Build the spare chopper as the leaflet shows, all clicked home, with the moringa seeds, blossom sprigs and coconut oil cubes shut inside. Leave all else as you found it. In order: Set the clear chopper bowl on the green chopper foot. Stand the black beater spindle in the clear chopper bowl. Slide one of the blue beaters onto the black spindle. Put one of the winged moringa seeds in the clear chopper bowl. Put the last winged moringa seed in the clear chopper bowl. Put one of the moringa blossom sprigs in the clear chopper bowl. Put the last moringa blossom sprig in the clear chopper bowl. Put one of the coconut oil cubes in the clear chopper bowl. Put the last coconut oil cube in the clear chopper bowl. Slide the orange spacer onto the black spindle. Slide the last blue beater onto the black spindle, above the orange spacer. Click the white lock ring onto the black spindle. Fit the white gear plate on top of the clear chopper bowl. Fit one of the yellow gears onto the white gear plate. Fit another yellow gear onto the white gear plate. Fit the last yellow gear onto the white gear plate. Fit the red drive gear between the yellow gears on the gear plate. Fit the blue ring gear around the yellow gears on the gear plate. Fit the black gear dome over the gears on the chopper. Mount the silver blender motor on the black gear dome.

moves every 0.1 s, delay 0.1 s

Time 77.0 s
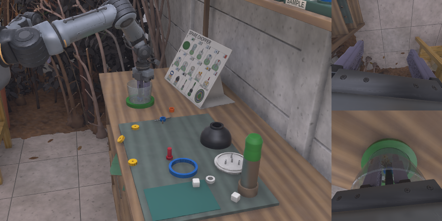C527 R477675637500600500582500442027e462565573 L339651684500600500400500503094e303613602

R500477500
R500464500
R500458499500500500503e501481488
R501462495e503485487
R503473489499499500500
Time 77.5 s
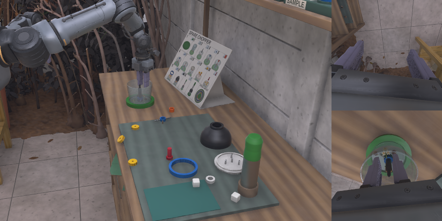C527 R477661636500600500582500442027e463558569 L339651684500600500400500503094e303613602

R507485476499497500500
R512494463500495500500
R514499453500494500500
R514500451500494500500e522517450
R512501459499495500500e518523457
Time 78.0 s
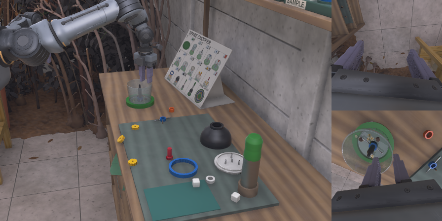C527 R482653621500600500585500448030e470556552 L339651684500600500400500503094e303612602

R509501469499496500500
R508500474499497500500e508516473
R508501474500497500500e504505475
R508501472500496500500e499489476
R509500469500496500500e494474478
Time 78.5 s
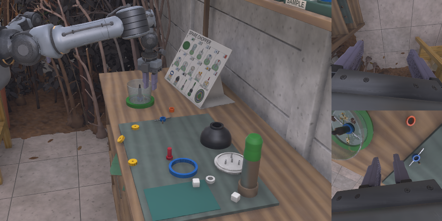C527 R487653601500600500590500455030e477564530 L339651684500600500400500503094e303613602

R511501465499496500500e491469477
R513501458499496500500e489470474
R515501451500495500500
R516501448500494500500
R516502447500494500500
